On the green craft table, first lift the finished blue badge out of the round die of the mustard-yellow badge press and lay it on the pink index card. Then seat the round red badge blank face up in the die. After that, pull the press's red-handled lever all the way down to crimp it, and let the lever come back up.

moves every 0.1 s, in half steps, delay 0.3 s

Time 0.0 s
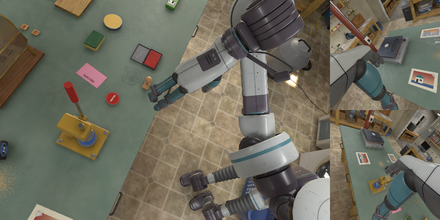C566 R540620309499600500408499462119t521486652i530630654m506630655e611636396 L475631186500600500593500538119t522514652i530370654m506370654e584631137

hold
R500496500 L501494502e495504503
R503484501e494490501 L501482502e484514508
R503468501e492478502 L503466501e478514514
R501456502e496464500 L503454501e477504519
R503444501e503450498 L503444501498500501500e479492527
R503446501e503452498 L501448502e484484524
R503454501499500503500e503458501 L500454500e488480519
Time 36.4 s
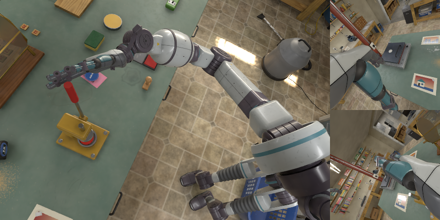C566 R485652319500495400401510500059t589608607i547681615m508694621e612705395 L475600186500600500593500538119t522514652i530370654m506370654e573622152

R574488525e551524492
R550492516
R523496507
hold
hold
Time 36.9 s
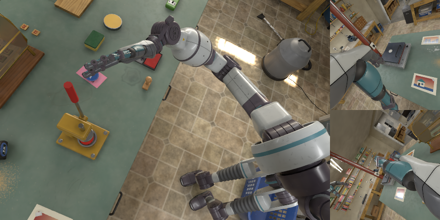C566 R508648329500495400400510500060t589608607i547681615m508694621e630714393 L475600186500600500593500538119t522514652i530370654m506370654e573622152

hold
R501500502
hold
hold
hold
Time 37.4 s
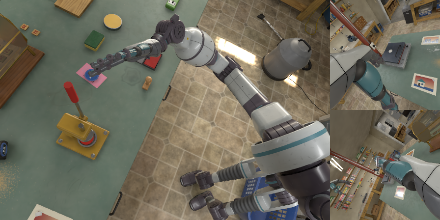C566 R511648330501495400401510499060t589608607i547681615m508694621e632715393 L475600186500600500593500538119t522514652i530370654m506370654e573622152

hold
hold
hold
hold
hold
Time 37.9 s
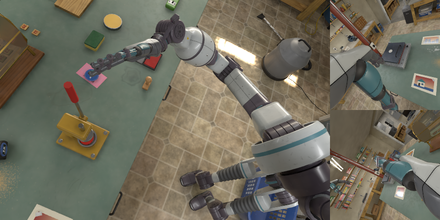C566 R511648330501495400401510499060t589608607i547681615m508694621e632715393 L475600186500600500593500538119t522514652i530370654m506370654e573622152

hold
hold
hold
hold
hold
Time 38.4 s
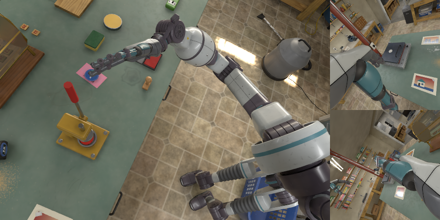C566 R511648330501495400401510499060t589608607i547681615m508694621e632715393 L475600186500600500592500538119t522514652i530370654m506370654e573622152

done
